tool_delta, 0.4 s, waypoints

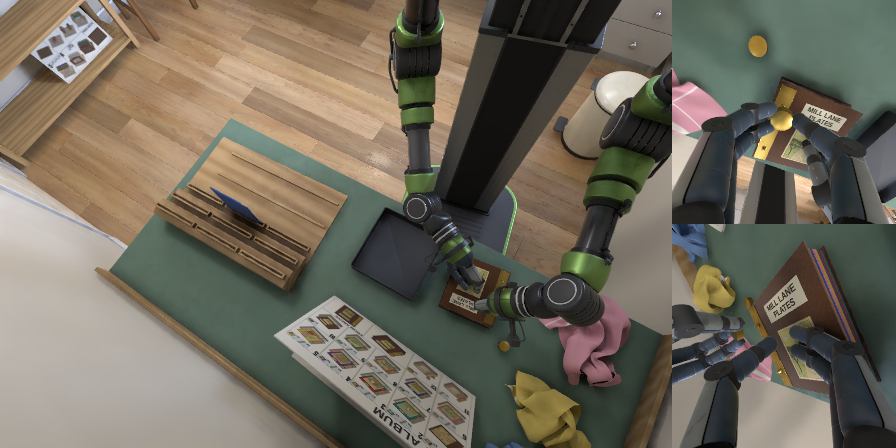R 227 952 184, 39 71 -58, -41 70 58, 13, tips 0 -16 146, 12 14 147, -12 14 147. L 267 928 116, 0 100 0, -99 0 16, 16, tips 0 17 145, 12 -16 146, -12 -17 146. Base. Camera 1011, -11 93 35, 99 12 0

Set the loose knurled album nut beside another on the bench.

R498512508501499501519t500500500i500517503m500522504 L556523511500500504485t500494498i500504498m500506498 B500500500
